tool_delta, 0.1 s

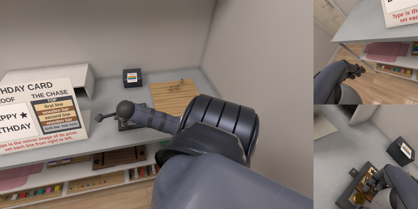R -164 611 437, -1 100 0, -35 0 94, 16, tips 14 25 124, 16 69 125, 6 44 70, -10 40 63, -21 39 57. L -600 557 1, 0 100 0, 87 0 -49, 96, tips 15 12 123, 21 -106 124, 4 -106 125, -13 -107 122, -28 -104 102. Base. Head -60 48. Camera 656, 0 75 67, 100 0 0

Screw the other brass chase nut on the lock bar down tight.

R500500500500499498500t500500500i499499500m500500502r500500502l500500503 L500500500 B500500500 E500500
